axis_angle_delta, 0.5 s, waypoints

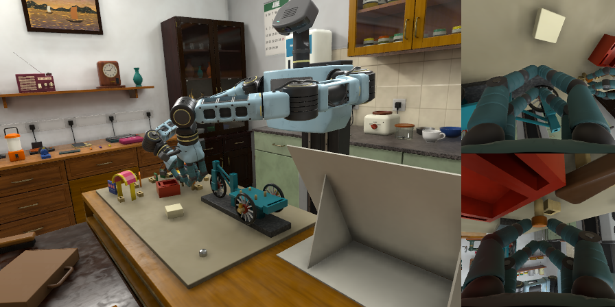R 434 -209 65, -38 69 -62, -88 -48 0, 18, tips 18 -15 131, 19 19 131, -19 7 132, -19 -6 132. L 545 -20 127, -18 -25 -95, -3 -97 26, 0, tips 19 6 130, 19 -7 130, -19 -6 130, -19 7 130. Base. Camera 979 729 404, -60 -77 -23, -78 62 -6

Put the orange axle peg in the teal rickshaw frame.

right position: -0.1 0.1 0.4; rotation: -0.33 -0.84 0.43 0.6; gripper: 0.0; thumb: 0.0 1.7 -0.7; index: 0.0 -2.6 -1.1; middle: 0.0 -2.3 -1.4; ring: 0.0 2.4 -1.5
left position: -0.3 -0.2 -0.3; thumb: 0.0 -0.2 0.0; index: 0.0 0.3 -0.2; middle: 0.0 0.3 -0.1; ring: 0.0 -0.3 -0.1
base: 0.0 0.0 0.0
